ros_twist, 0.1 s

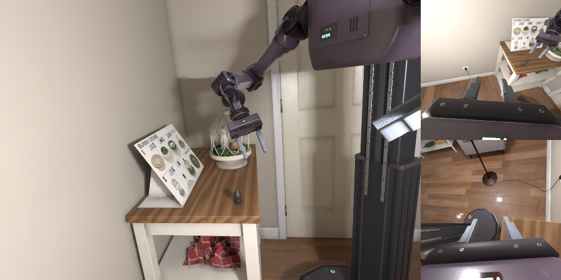R 369 -115 216, -1 55 -84, 92 -33 -22, 56. L 388 289 356, 54 -62 -57, -75 -66 0, 44. Base. Camera 746 500 448, -34 -91 -24, -92 37 -12

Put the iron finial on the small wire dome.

right_twist: {linear: {x: 0.039, y: -0.109, z: -0.140}, angular: {x: -0.65, y: -0.05, z: 0.20}}
right_gripper: {position: 0.056}
left_twist: {linear: {x: 0.000, y: 0.000, z: 0.000}, angular: {x: 0.00, y: 0.00, z: 0.00}}
left_gripper: {position: 0.045}
cmd_vel: {linear: {x: 0.000, y: 0.000}, angular: {z: 0.00}}
